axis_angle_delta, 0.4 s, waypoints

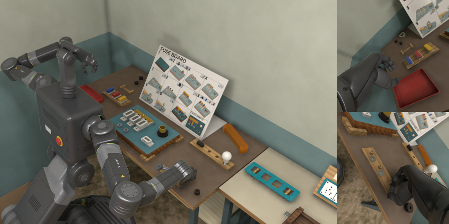R 288 -437 2, 0 0 -100, 86 51 0, 7, tips 18 33 105, 18 66 107, 6 44 68, -10 40 60, -21 40 54. L 360 406 175, 0 0 -100, -100 0 0, 28, tips 15 -25 124, 24 -68 125, 6 -68 126, -10 -40 66, -22 -39 59. Base. Camera -507 -1193 1272, 53 58 -62, 74 -67 1

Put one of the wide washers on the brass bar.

right position: 0.1 0.8 3.9; rotation: -0.04 -0.19 0.98 1.5; gripper: 0.0; thumb: 0.0 0.3 -0.1; index: 0.1 -0.3 -0.1; middle: 0.0 0.0 -0.4; ring: 0.0 0.1 -0.3; little: 0.0 0.1 -0.3
left position: 0.0 0.0 0.0; gripper: 2.8; thumb: 0.0 0.0 0.0; middle: 0.0 0.0 0.0; ring: 0.0 0.0 0.0; little: 0.1 0.0 -0.1
base: 0.0 0.0 0.0
